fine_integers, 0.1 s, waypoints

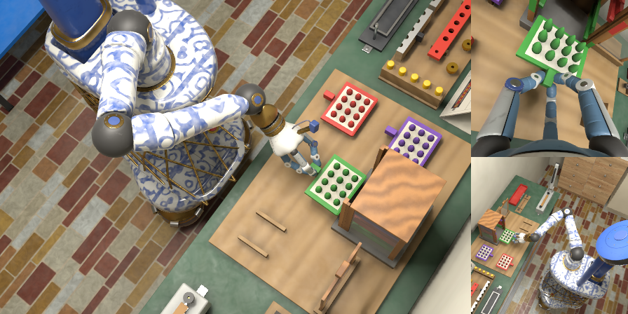R 594 7 906, 71 -3 -70, -3 -100 1, 13, tips 0 -16 149, 11 10 147, -10 10 146. Base. Camera 855 -412 2305, -29 22 -93, 80 58 -11
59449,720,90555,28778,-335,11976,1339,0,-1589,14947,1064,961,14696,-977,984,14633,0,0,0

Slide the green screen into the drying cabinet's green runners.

60556,908,90553,29055,-66,12651,26,0,1115,13401,378,-843,13939,-278,-811,13868,26,2,2
